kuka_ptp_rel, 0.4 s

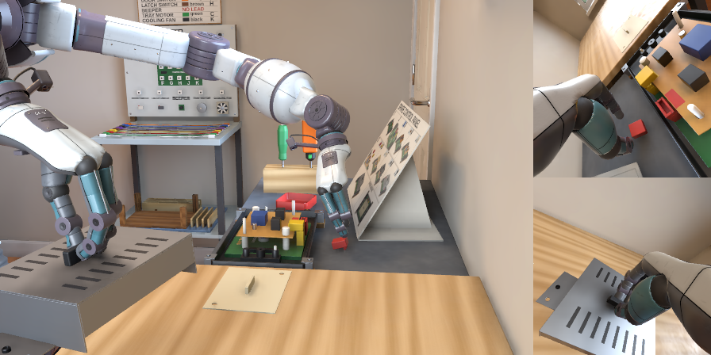R joints 78 97 -68 119 55 -52 57, 580 -578 203, 7 -1 -100, 94 -34 7, 4, tips 21 48 153, 32 71 154, 9 73 154. L joints 96 29 -96 67 111 -41 -72, 862 50 17, 29 1 -96, 1 100 1, 24, tips 22 -27 153, 22 -89 154, 9 -55 92. Torso joints 503. Base. Camera 910 -1204 448, -16 95 -25, 99 16 -2

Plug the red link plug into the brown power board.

R: PTP_REL {A1 0.01, A2 0.08, A3 0.00, A4 0.11, A5 -0.02, A6 0.00, A7 0.05}
R: GRIP(0.0)
L: PTP_REL {A1 -2.44, A2 -1.71, A3 1.31, A4 -3.59, A5 0.16, A6 -1.48, A7 -4.59}
L: GRIP(24.5)
